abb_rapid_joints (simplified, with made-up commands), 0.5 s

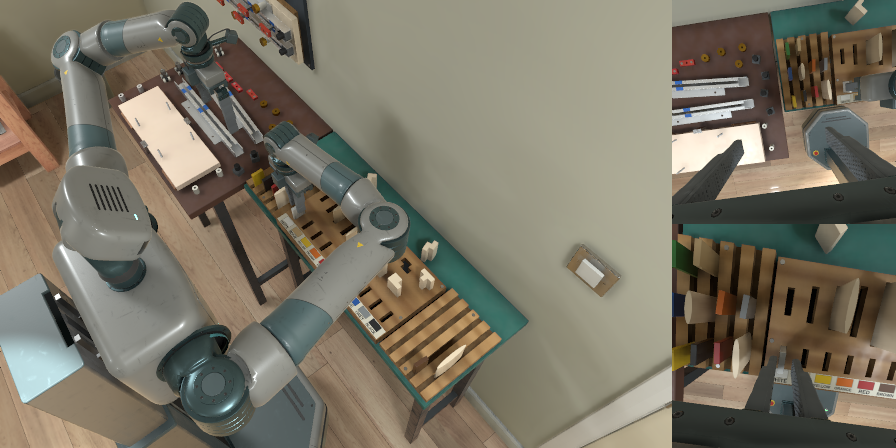R joints 86 -8 -91 91 -95 90 -81, 475 191 57, 0 0 -100, 0 -100 0, 23. L joints 114 75 -86 124 -69 108 -127, 418 413 272, 0 0 -100, 0 -100 0, 128. Torso joints 720. Base. Camera 144 -550 1200, 28 46 -84, 80 -60 -6
T_ROB_R: MoveAbsJ [85.6,-7.7,-91.0,91.0,-94.8,89.6,-81.0], v10, fine, tool0;
T_ROB_R: g_MoveTo 22.9;
T_ROB_L: MoveAbsJ [113.9,74.8,-85.9,124.4,-68.8,108.4,-126.7], v10, fine, tool0;
T_ROB_L: g_MoveTo 128.0;
Set_torso [720.1];
Set_base [0.0,0.0,0.0];

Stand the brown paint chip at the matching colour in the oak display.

T_ROB_R: MoveAbsJ [88.6,6.6,-87.7,107.8,-90.8,92.1,-77.6], v300, fine, tool0;
Set_base [-0.1,-0.1,0.0];
